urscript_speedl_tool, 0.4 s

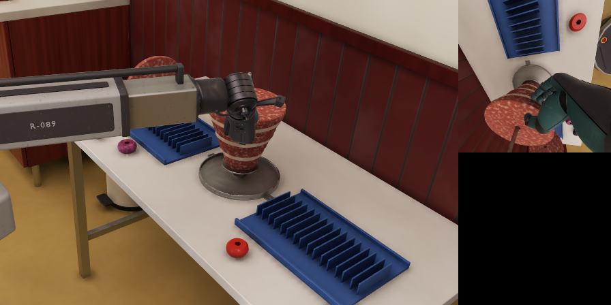R 104 632 1210, 19 21 96, -5 98 -20, 33, tips 15 26 122, 21 73 123, 4 75 122, -12 73 119, -27 75 107. Base. Camera 886, 4 52 86, 100 -7 0

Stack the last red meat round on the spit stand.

speedl(in_tool([-0.092, -0.044, -0.040, -0.17, -0.09, -0.21]), a=5)
rq_move(180)
set_thumb([0.000, 0.002, 0.000])
set_index([0.001, -0.004, 0.000])
set_middle([0.001, -0.012, 0.002])
set_ring([0.000, -0.007, 0.000])
set_little([0.000, -0.005, 0.000])
set_base([0.000, 0.000, 0.000])
